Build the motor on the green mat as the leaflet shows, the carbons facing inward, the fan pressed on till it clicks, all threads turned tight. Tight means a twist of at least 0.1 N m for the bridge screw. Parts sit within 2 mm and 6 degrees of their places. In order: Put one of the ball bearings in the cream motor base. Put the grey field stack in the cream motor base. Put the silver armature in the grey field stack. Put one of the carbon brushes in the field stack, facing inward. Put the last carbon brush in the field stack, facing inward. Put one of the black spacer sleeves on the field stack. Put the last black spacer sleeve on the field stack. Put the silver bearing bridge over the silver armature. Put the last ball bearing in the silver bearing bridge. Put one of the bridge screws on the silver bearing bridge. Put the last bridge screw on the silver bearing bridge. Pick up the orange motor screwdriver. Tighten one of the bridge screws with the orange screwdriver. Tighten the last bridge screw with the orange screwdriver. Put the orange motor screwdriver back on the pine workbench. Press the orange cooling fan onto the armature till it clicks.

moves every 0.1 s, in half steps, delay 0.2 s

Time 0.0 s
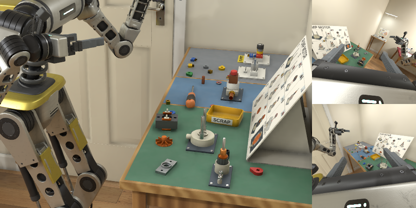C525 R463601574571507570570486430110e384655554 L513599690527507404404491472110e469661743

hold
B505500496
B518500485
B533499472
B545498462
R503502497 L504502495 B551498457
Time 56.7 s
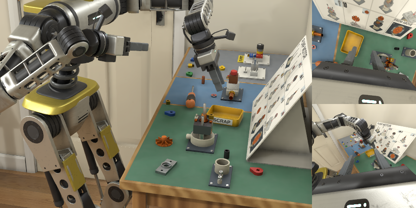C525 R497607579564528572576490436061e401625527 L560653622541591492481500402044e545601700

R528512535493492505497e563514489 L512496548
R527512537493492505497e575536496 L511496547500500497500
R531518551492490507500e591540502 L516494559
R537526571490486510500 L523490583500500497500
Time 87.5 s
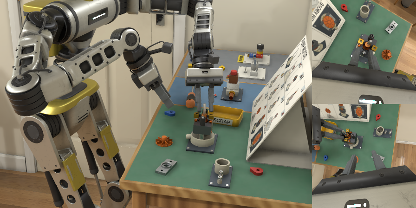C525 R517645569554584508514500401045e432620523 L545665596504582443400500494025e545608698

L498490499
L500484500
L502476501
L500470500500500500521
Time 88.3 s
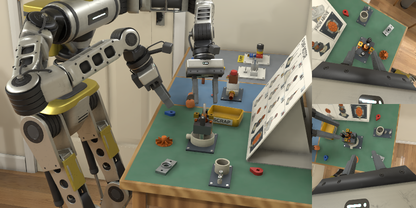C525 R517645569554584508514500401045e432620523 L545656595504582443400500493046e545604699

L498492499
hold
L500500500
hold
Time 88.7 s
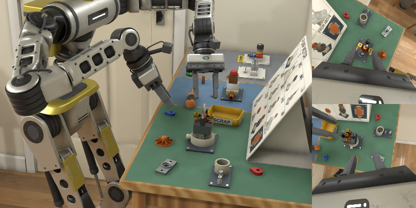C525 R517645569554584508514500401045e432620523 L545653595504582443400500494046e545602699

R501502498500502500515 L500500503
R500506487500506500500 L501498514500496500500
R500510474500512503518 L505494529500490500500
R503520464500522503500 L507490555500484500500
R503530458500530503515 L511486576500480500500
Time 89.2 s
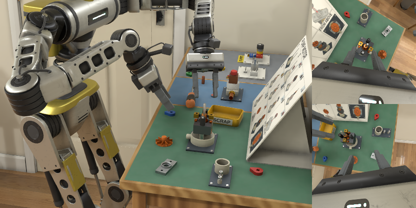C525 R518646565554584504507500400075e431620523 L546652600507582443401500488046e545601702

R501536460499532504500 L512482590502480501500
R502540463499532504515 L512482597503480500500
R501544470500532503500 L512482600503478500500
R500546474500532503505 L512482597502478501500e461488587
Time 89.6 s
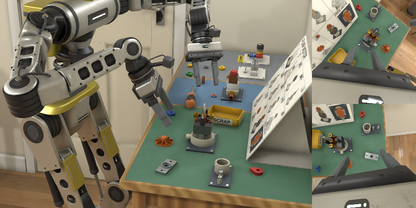C525 R518655556551586491483500401105e430622523 L548649621516583446404501473046e541599720

R499548479502530504500 L510484586502478501500
R500550484502530504500 L507488570502478501500
R499550489500526503500 L507492549502480501500
R498548493500520503500e508514506 L506494533502480501500
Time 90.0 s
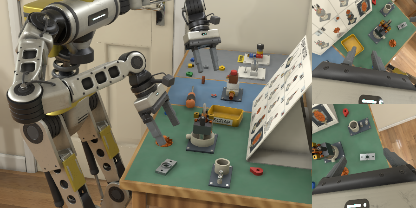C525 R518666552545587481460500408110e432627525 L550645638524583450410500457046e533598737

R499538494500512503500 L505496517502484501500
R501528498500504500500 L504500508502488501500
R499518502
R500508500
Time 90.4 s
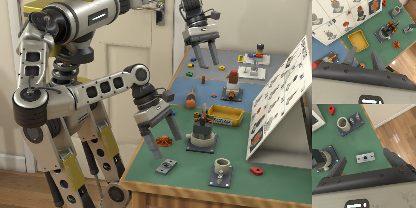C525 R518673551543588478454500411110e433630526 L551645642529583453415500447046e531598740

hold
L500500500
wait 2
R497512503500500500476
R499524504
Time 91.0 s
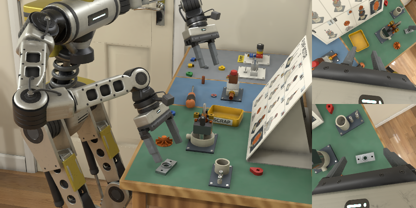C525 R518674551543588478454500411110e433630526 L551645642529584453415500447046e531598739

R499538504
R499544502
R500540500
R500532500
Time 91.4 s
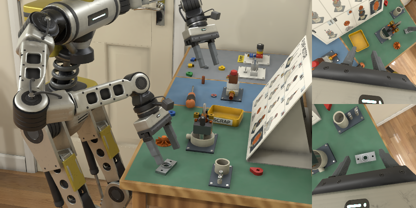C525 R518680552543588478454500411086e432633527 L551645642529584453415500447046e531598739

R499518502
R500508500
hold
hold
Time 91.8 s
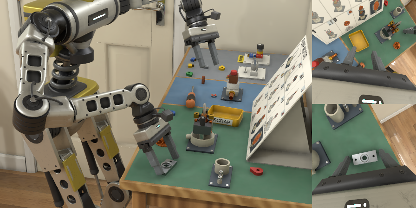C525 R518686552543588478454500411086e432635528 L551645642529584453415500447046e531598739

hold
R500500500500500500460
R500500500500500500460
R500500500500500500460
R500500500500500500490
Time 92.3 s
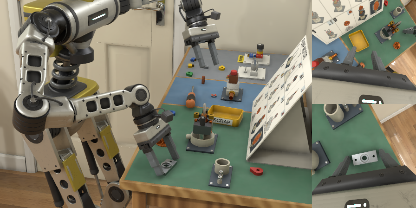C525 R518686552543588478454500411071e432635528 L551645642529584453415500447046e531598739

R500492500500500500490
R500480500500500500490
R502458501498498499500
R502436504498496499500
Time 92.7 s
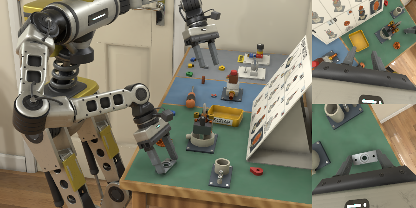C525 R518685552543588478454500411071e432634528 L551645642529584453415500447046e531598739

R505422509500494500500
R512412517502490501500
R522412530502488501500
R531418541500488500500
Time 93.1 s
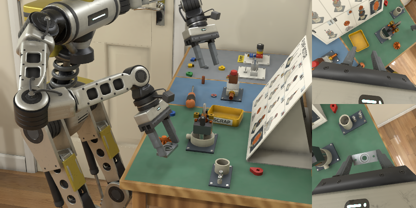C525 R520665555544587480459500409071e435630526 L551645642529584453415500447046e531598739

R538428551500488500500e571480514
R542438560500488500500e577478519
R548450567500488500500e584486530
R553460571500488500500
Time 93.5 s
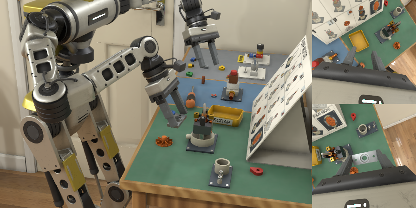C525 R527651565546587484467500406071e450625529 L551645642529584453415500447046e531598739

R556470574498488499500
R556482577500488497500
R551498570501490498500
R540516553500492500500
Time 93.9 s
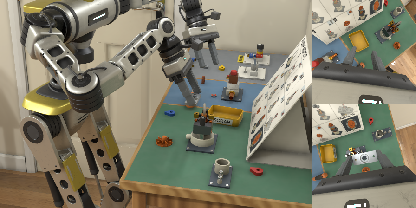C525 R539645582547587488476500403071e468623538 L551645642529584453415500447046e531598739

R525524533500494500500
R509526515
R500520503
R500510500
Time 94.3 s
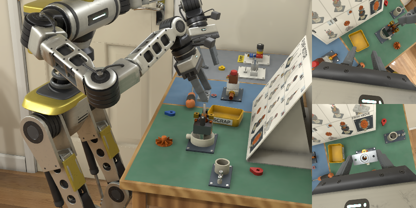C525 R545649590547588490480500402071e474625544 L551645642529584453415500447046e531598739

R500504500
hold
hold
hold
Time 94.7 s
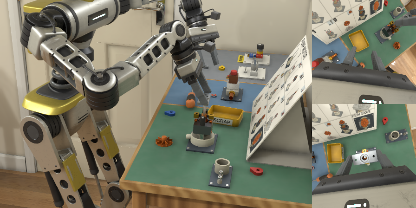C525 R545651590547587490480500402071e474626544 L551645642529584453415500447046e531598739

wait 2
R500502500
R503504500
R503506500
R502508501
R500510500
R500510500
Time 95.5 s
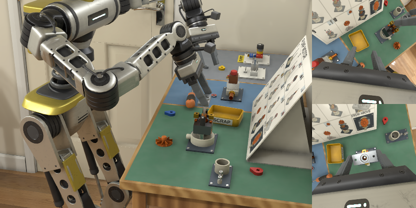C525 R546652590547588490480500402071e474626544 L551645642529584453415500447046e531598739

R500510500
R500510500
R500510500
R500510500
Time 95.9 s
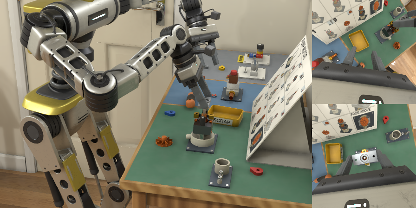C525 R546654590548587490480500402071e473627544 L551645642529584453415500447046e531598739

R500510500
R500510500
R500510500
R500510500
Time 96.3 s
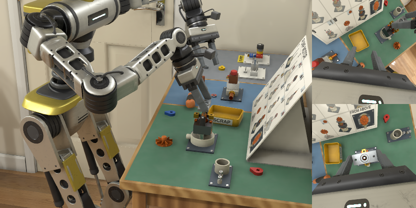C525 R546656590547588490480500402071e472628544 L551645642529584453415500447046e531598739

R500510500
R498510499
R498510499
R500510500
